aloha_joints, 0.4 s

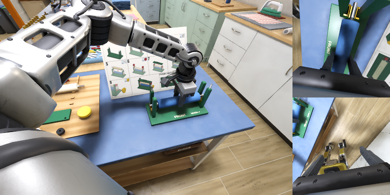R joints 129 50 -94 124 -54 98 -105, 297 -168 1195, 0 0 -100, 0 -100 0, 110. L joints 96 25 -115 83 -82 68 11, 495 121 931, 0 0 -100, 70 72 0, 39. Torso joints 472. Base. Head 32 47. Camera 108 42 1345, 58 36 -73, 53 -85 0
[1.670, 0.434, -2.010, 1.452, -1.425, 1.189, 0.196, 0.36, 2.253, 0.881, -1.638, 2.170, -0.951, 1.702, -1.825, 1.00, 0.472, 0.000, 0.000, 0.000, 0.559, 0.822]

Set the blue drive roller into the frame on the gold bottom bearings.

[1.651, 0.435, -2.013, 1.451, -1.440, 1.169, 0.198, 0.24, 2.252, 0.882, -1.639, 2.174, -0.953, 1.699, -1.824, 1.00, 0.473, 0.000, 0.000, 0.000, 0.559, 0.821]
